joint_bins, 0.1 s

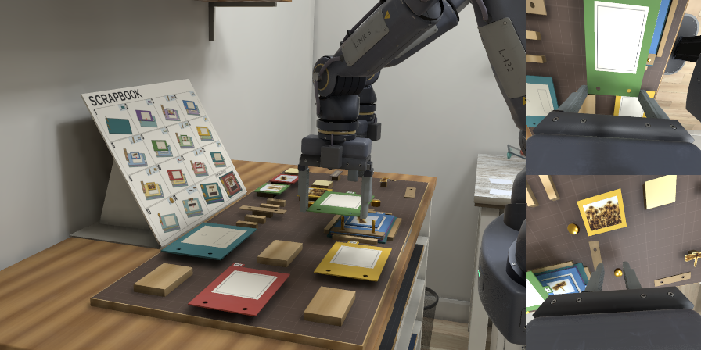R joints -14 26 -5 104 -22 55 30, 444 -178 80, 0 0 -100, -14 -99 0, 34. L joints -10 28 12 106 -29 57 -50, 424 113 82, 0 0 -100, -100 -1 0, 94. Torso joints 495. Base. Camera 190 1128 374, 33 -92 -22, -94 -34 1

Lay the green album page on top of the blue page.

128 128 128 128 128 128 128 78 121 130 129 131 127 126 138 196 128 128 128 128
